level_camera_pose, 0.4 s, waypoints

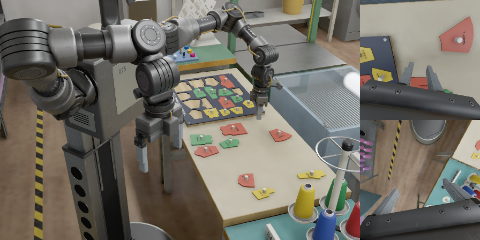R -54 598 790, 0 100 0, 65 0 76, 110. L 337 975 1572, 0 100 1, 0 1 -100, 32. Base. Camera 1033, -1 54 84, 100 1 0
R487650448500600500565500576110 L584744643500600501500501400032 B500500500

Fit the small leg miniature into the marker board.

R487650447500600500565500576110 L599743607500600500530500405032
